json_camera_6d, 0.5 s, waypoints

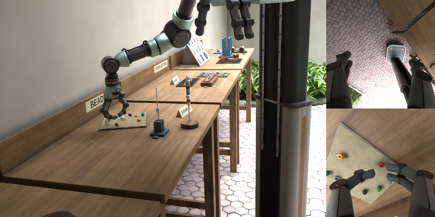R -204 41 1533, 7 96 28, -76 24 -61, 22, tips 0 -20 129, 12 19 131, -12 19 131. L 111 -155 689, 7 96 28, -44 -22 87, 126, tips 0 75 145, 12 -74 147, -12 -74 147. Base. Camera 501, -7 -96 -28
{"right": {"position": [-0.204, 0.041, 1.533], "rotation": [0.650, 0.167, -0.741, -0.756, 0.237, -0.610], "gripper": 0.022, "thumb": [0.000, -0.020, 0.129], "index": [0.012, 0.019, 0.131], "middle": [-0.012, 0.019, 0.131]}, "left": {"position": [0.111, -0.155, 0.689], "rotation": [-0.896, 0.183, -0.405, -0.439, -0.225, 0.870], "gripper": 0.126, "thumb": [0.000, 0.075, 0.145], "index": [0.012, -0.074, 0.147], "middle": [-0.012, -0.074, 0.147]}, "base": [0.000, 0.000, 0.000]}

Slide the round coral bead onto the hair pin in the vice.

{"right": {"position": [-0.203, 0.078, 1.543], "rotation": [0.651, 0.172, -0.739, -0.756, 0.236, -0.611], "gripper": 0.022, "thumb": [0.000, -0.020, 0.129], "index": [0.012, 0.019, 0.131], "middle": [-0.012, 0.020, 0.131]}, "left": {"position": [0.112, -0.155, 0.689], "rotation": [-0.896, 0.183, -0.405, -0.439, -0.225, 0.870], "gripper": 0.126, "thumb": [0.000, 0.075, 0.145], "index": [0.012, -0.074, 0.147], "middle": [-0.012, -0.074, 0.147]}, "base": [0.000, 0.000, 0.000]}
